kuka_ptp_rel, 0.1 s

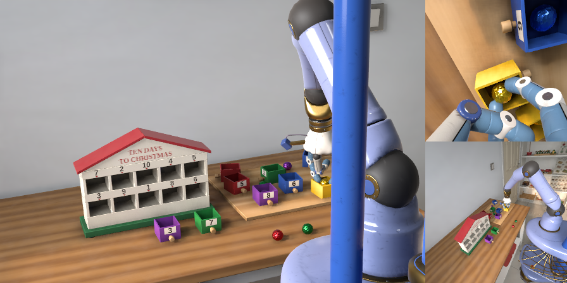R joints -19 32 -39 111 25 39 16, 500 -109 53, 8 -10 -99, 66 -74 13, 31, tips 0 29 103, 17 10 150, -18 11 150. Torso joints 475. Base. Camera -856 625 683, 90 -29 -32, -32 -95 -5

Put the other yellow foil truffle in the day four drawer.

GRIP(33.2)
SET_index({index_x 6.5, index_y 2.4, index_z 1.4})
SET_middle({middle_x -6.6, middle_y 2.2, middle_z -0.4})
